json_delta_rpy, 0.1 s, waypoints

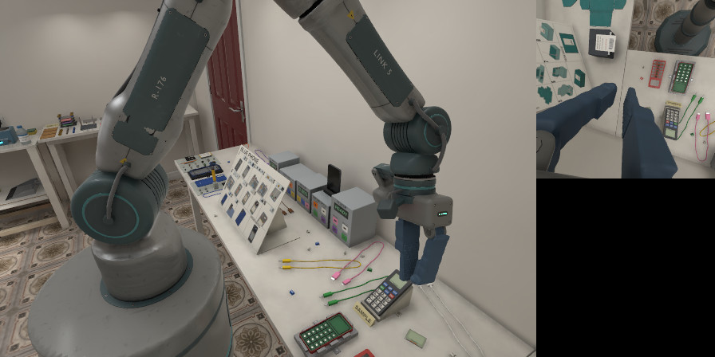R 434 -284 364, -16 -28 -95, 18 94 -30, 16. Base. Camera 40 -517 776, 41 78 -47, 87 -49 -5

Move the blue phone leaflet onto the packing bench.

{"arm": {"position": {"x": 12.8, "y": 84.5, "z": 0.0}, "rotation": {"roll": 3.1, "pitch": -3.3, "yaw": 8.4}, "grip": 0.37}, "base": {"forward": 0.0, "left": -0.3, "turn_left": 0.0}}
